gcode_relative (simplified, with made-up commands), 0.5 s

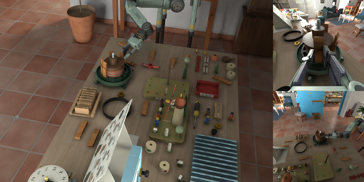R 850 -242 121, 79 -44 -43, -49 -87 0, 27. Base. Camera 2412 197 1251, -73 -16 -66, -24 97 2

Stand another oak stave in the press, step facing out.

G91 G1 X0.0 Y0.1 Z-6.7 A0.0 B-0.1 C0.0 S37.1
